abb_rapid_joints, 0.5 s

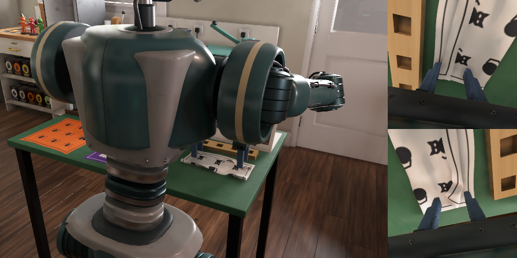R joints 78 19 -109 78 82 -65 -27, 491 -80 33, 2 0 -100, 100 0 2, 44. L joints 74 21 -104 76 77 -66 -30, 502 99 22, 4 0 -100, -100 -1 -4, 44. Torso joints 459. Base. Camera -526 -364 634, 82 38 -42, 43 -90 2
T_ROB_R: MoveAbsJ [78.0,19.1,-108.6,77.8,81.6,-65.2,-27.3], vmax, fine, tool0;
T_ROB_R: g_MoveTo 43.9;
T_ROB_L: MoveAbsJ [73.9,21.3,-103.9,76.0,77.0,-66.3,-29.6], vmax, fine, tool0;
T_ROB_L: g_MoveTo 43.6;
Set_torso [459.1];
Set_base [0.0,0.0,0.0];

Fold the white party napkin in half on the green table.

T_ROB_R: MoveAbsJ [79.2,21.2,-108.3,84.6,80.2,-66.9,-22.7], vmax, fine, tool0;
T_ROB_R: g_MoveTo 12.7;
T_ROB_L: MoveAbsJ [74.2,21.9,-103.8,78.9,77.0,-67.4,-27.6], vmax, fine, tool0;
T_ROB_L: g_MoveTo 13.3;
Set_base [-0.1,-0.2,0.0];
